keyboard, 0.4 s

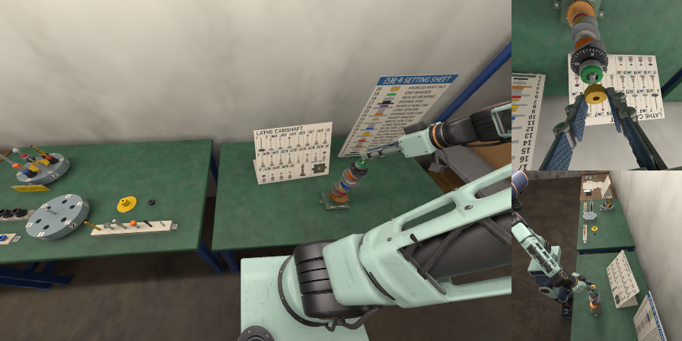R 416 439 433, -29 82 49, -86 0 -51, 33. Base. Camera 805, 0 78 63, 100 0 0

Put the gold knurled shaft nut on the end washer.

> f13 x9
